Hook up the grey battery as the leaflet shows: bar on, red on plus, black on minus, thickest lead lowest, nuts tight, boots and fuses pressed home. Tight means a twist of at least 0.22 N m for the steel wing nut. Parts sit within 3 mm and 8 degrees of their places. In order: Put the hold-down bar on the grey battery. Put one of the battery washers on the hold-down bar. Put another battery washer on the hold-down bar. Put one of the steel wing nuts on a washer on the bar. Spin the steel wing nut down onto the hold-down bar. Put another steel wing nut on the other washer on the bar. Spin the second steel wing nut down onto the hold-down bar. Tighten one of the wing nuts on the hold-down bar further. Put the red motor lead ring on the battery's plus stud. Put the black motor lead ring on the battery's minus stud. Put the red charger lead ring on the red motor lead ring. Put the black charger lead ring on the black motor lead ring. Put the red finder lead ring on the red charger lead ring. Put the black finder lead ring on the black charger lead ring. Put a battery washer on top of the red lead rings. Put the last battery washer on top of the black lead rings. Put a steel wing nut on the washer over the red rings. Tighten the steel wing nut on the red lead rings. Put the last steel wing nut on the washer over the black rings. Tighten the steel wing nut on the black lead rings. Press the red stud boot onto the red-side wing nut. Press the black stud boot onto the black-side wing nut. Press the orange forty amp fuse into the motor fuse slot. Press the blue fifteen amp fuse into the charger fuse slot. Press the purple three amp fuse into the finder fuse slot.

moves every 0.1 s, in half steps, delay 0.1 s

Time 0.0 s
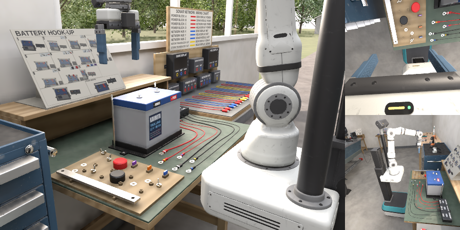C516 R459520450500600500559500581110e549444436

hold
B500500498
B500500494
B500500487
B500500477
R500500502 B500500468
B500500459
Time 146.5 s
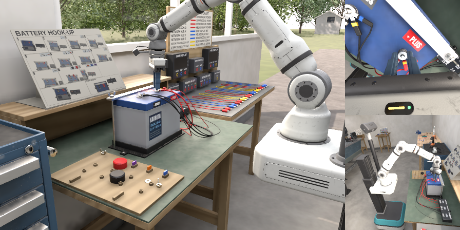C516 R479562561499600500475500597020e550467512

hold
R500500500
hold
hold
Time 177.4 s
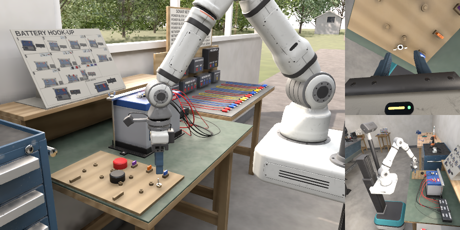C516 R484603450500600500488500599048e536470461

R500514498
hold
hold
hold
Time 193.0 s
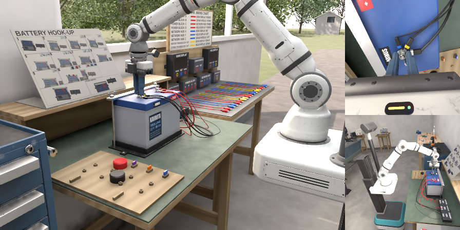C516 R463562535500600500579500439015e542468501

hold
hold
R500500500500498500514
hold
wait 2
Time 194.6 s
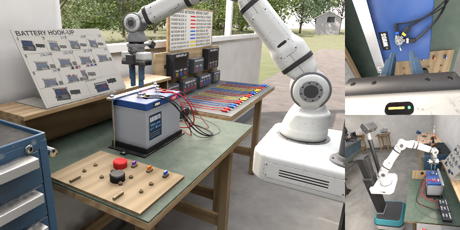C516 R461552528499600500585501447031e544465498

R470534381500454500500
R471558387500454500500
R475582401500456500500
R479598415500456500500
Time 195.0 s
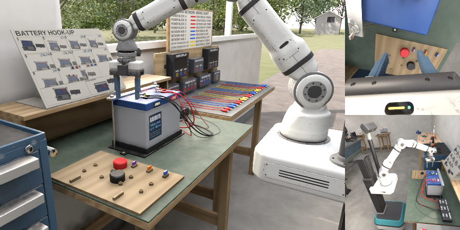C516 R454564501500600501598501482062e538468486

R482610429498458500500
R486616442498462500500
R487612452500466500500
R489602458500468502500
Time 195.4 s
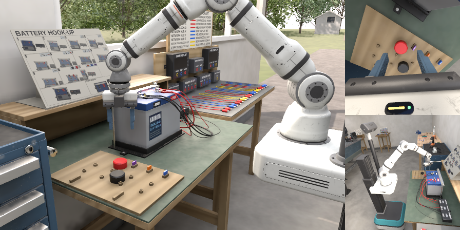C516 R450588487500600501599500511062e527478481

R493586470500478502500
R496570484500488500500
R498548494
R498528498
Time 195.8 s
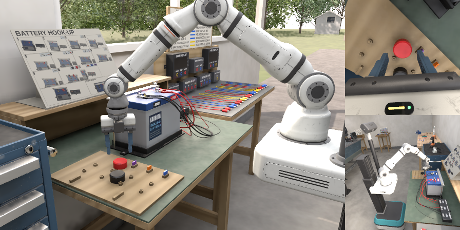C516 R449604483500600501597500522062e520486479

R500512500
hold
hold
hold
hold
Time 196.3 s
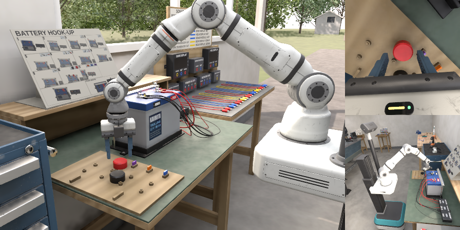C516 R449606483500600501598500522062e520487479

R502516500
R502530500
R502530500
R500520500
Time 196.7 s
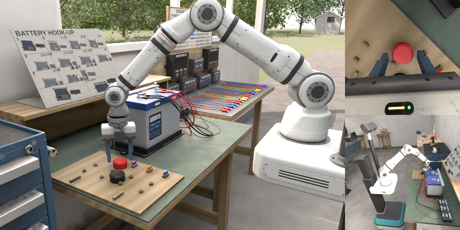C516 R449610483500600500598500522062e518490479

hold
R500502500
hold
hold
R500500500500500500475
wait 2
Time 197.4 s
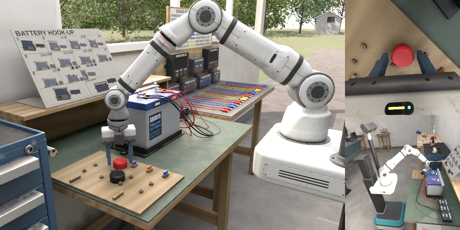C516 R449611483500600501598500522062e518490479

hold
hold
hold
hold
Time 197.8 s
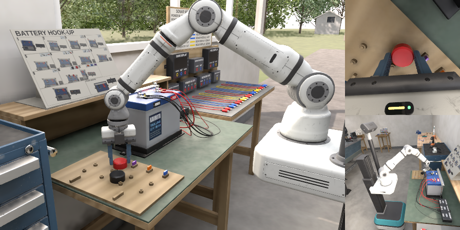C516 R449612483500600501598500522048e518491479

hold
R502478500
R502448502
R506410514
R511384528
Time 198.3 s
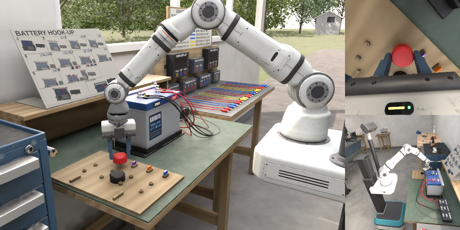C516 R449601484499600501598500522048e522484480

R517370543
R520368551
R520370553
R520370555500500500500
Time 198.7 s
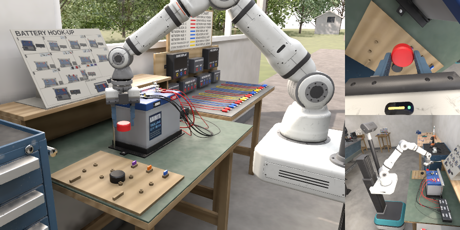C516 R454573494499600500598501522048e535470484

R524374561
R528382569
R532400583
R535424595
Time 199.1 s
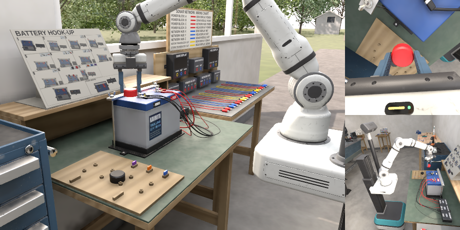C516 R460548509499600500598501522048e546462489

R541460611
R546490621
R548504629
R550506630
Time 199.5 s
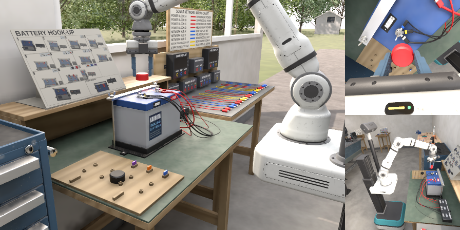C516 R468543531499600500598501522048e551460496

R548508623
R543512611
R532530583
R520544553
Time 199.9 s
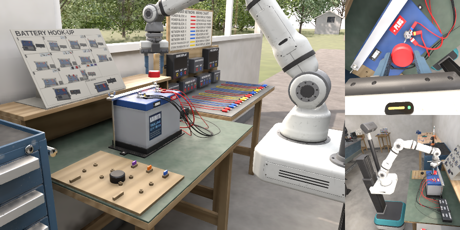C516 R478545557499600500598501522048e553462507

R509542524
R502530506
R500514498
R500504498
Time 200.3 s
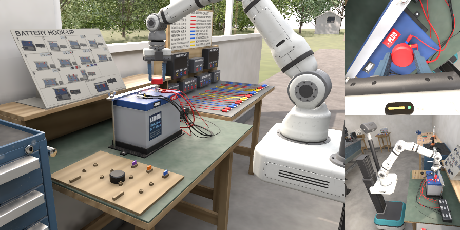C516 R479553561499600500598500522048e552465511

hold
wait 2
R500502500
R500506500
R500510500
